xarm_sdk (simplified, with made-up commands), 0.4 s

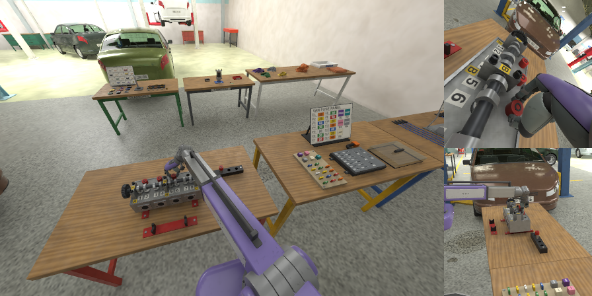R 690 309 136, -1 -1 -100, 19 98 -1, 23, tips 14 26 121, 24 63 123, 8 64 122, -8 28 64, -17 31 56. Base. Camera 34 150 905, 73 -18 -66, -25 -97 0
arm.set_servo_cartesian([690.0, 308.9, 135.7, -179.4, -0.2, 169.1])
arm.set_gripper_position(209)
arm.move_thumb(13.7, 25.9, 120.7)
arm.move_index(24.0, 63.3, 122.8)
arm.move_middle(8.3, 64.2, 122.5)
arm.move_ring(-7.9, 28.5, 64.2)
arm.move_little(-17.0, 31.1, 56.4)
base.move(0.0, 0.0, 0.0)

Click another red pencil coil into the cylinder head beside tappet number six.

arm.set_servo_cartesian([689.5, 308.6, 139.9, -179.0, -0.6, 169.4])
arm.set_gripper_position(75)
arm.move_thumb(18.8, 61.1, 105.3)
arm.move_index(20.7, 44.5, 116.8)
arm.move_middle(5.0, 45.4, 114.4)
arm.move_ring(-8.1, 28.6, 63.5)
arm.move_little(-16.2, 30.9, 57.4)
base.move(-0.1, 0.0, 0.0)
